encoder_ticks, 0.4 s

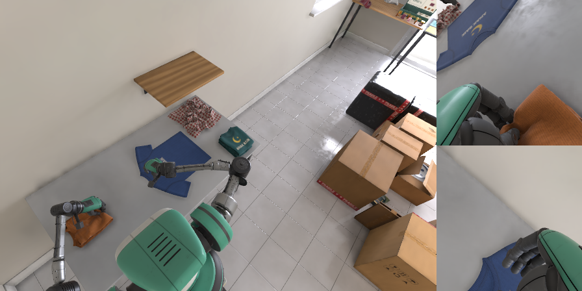R joints 101 78 -85 132 54 -62 57, 515 -226 127, 16 3 -99, 98 10 17, 31, tips 15 24 124, 21 69 125, 4 70 125, -13 71 121, -28 73 110. L joints 69 27 -49 78 82 -84 -55, 572 76 20, 1 5 -100, 4 100 5, 0, tips 18 -45 121, 22 -60 126, 4 -57 125, -13 -52 122, -28 -53 110. Torso joints 163. Base. Camera -55 48 1225, 33 -50 -80, -73 -67 11
3192,2940,1078,3548,2662,1343,2694,31,15,24,124,21,69,125,4,70,125,-13,71,121,-28,73,110,2836,2356,1496,2931,2985,1087,1420,0,18,-45,121,22,-60,126,4,-57,125,-13,-52,122,-28,-53,110,163,0,0,2048

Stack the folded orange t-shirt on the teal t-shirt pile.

3192,2939,1078,3547,2662,1343,2694,31,15,23,124,21,70,125,4,70,125,-13,71,121,-28,73,110,2875,2362,1508,2949,2996,1036,1449,0,19,-70,108,20,-38,118,5,-46,121,-13,-50,122,-28,-52,110,164,0,0,2048
